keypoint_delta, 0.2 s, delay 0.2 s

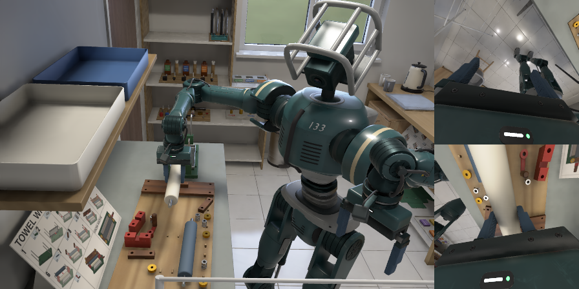R -117 700 1061, 1 100 3, -100 1 1, 43. L 322 517 555, 0 100 0, -53 0 85, 110. Base. Camera 887, 2 47 88, 100 -4 0

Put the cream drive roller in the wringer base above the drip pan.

R500466598489499505509499504 L501500500
